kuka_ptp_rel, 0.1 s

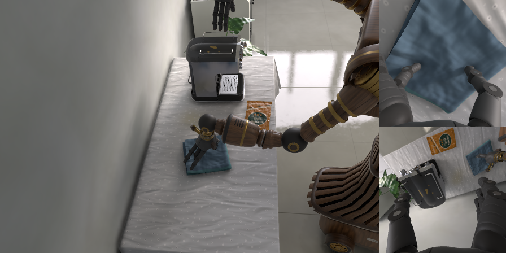R joints 111 -22 6 8 -115 -66, 666 26 520, 0 0 -100, 0 100 0, 126, tips 0 -75 145, 23 74 147, 0 74 147, -23 74 147. L joints 34 15 65 19 -91 57, 667 356 23, 16 -8 -98, -45 -89 0, 86, tips 0 53 145, 23 -103 129, 0 -51 146, -23 -103 129. Torso joints 727. Camera 150 1282 1290, 37 -59 -71, -90 -42 -12

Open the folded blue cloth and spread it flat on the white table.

R: PTP_REL {A1 1.07, A2 0.03, A3 -1.97, A4 0.34, A5 0.99, A6 -0.13}
L: PTP_REL {A1 2.21, A2 -0.44, A3 -3.59, A4 -0.34, A5 0.74, A6 -4.03}
L: GRIP(86.3)
